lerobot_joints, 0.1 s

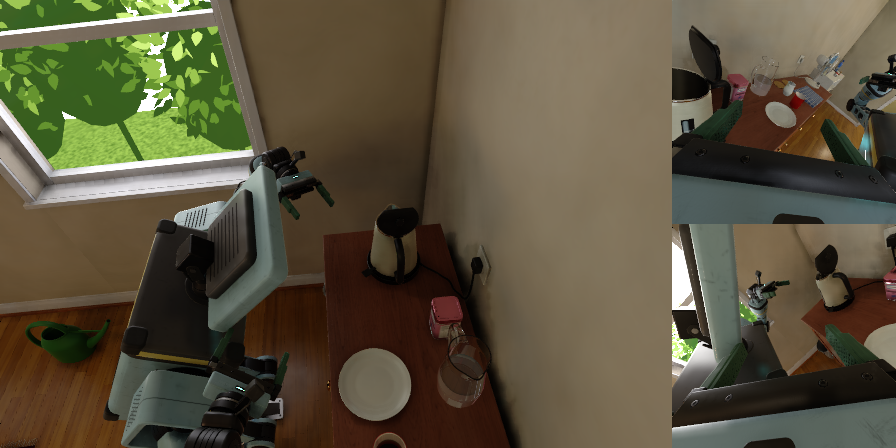R joints 83 65 13 141 -47 64 35, 266 -180 403, 22 95 -24, 85 -31 -43, 110. L joints 43 62 33 135 -62 66 6, 382 267 328, 50 -84 -23, -80 -54 25, 110. Torso joints 350. Camera 462 -565 1167, -2 67 -74, 99 -6 -8
{"right_j1.pos": 83.5, "right_j2.pos": 65.1, "right_j3.pos": 12.6, "right_j4.pos": 141.1, "right_j5.pos": -47.2, "right_j6.pos": 64.3, "right_j7.pos": 34.9, "right_grip.pos": 100, "left_j1.pos": 43.5, "left_j2.pos": 62.4, "left_j3.pos": 33.4, "left_j4.pos": 135.1, "left_j5.pos": -62.4, "left_j6.pos": 65.6, "left_j7.pos": 5.7, "left_grip.pos": 100, "t1.pos": 350.1}

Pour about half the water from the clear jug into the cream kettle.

{"right_j1.pos": 83.6, "right_j2.pos": 65.1, "right_j3.pos": 12.6, "right_j4.pos": 141.0, "right_j5.pos": -47.1, "right_j6.pos": 64.3, "right_j7.pos": 34.9, "right_grip.pos": 100, "left_j1.pos": 50.1, "left_j2.pos": 67.2, "left_j3.pos": 17.1, "left_j4.pos": 134.4, "left_j5.pos": -70.6, "left_j6.pos": 54.7, "left_j7.pos": 6.0, "left_grip.pos": 100, "t1.pos": 349.4}
